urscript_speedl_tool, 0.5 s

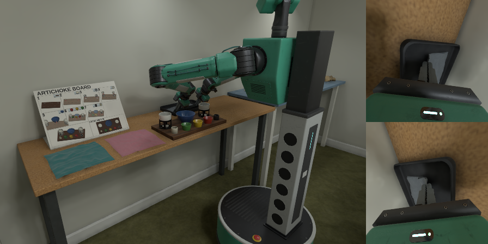R 104 490 1704, -36 82 45, 52 58 -63, 2. L -42 490 1581, -36 82 45, -52 -58 63, 2. Base. Camera 523, 0 35 94, 100 1 0

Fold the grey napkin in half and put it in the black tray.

speedl(in_tool([-0.001, 0.006, 0.000, 0.00, 0.00, 0.00]), a=5) # right
rq_move(248) # right
speedl(in_tool([0.001, -0.006, 0.001, 0.00, 0.01, 0.00]), a=5) # left
rq_move(255) # left
set_base([0.000, 0.000, 0.000])
